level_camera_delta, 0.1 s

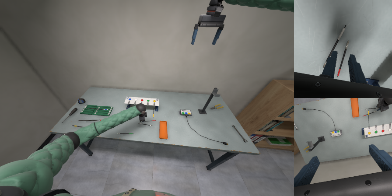R 328 140 639, 0 100 0, -100 0 4, 110. L -42 800 577, 5 98 21, -8 -21 97, 26. Camera 881, 0 67 74, 100 0 0

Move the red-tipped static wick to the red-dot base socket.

R502500500 L535516523476501505500
